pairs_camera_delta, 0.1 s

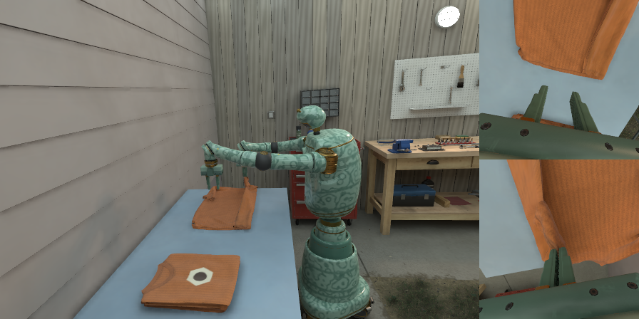R 40 112 1811, 7 96 26, -99 3 13, 3. L -140 148 1351, 7 97 25, 99 -3 -15, 38. Base. Camera 723, -7 -96 -25

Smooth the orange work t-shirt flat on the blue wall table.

R: position x=+5 y=-3 z=-2 rotation rx=-0.1 ry=+0.0 rz=-0.3 grip=-3 | L: position x=+0 y=+0 z=+0 rotation rx=+0.0 ry=+0.0 rz=+0.1 | base forward=+0 left=+0 turn_left=+0.0
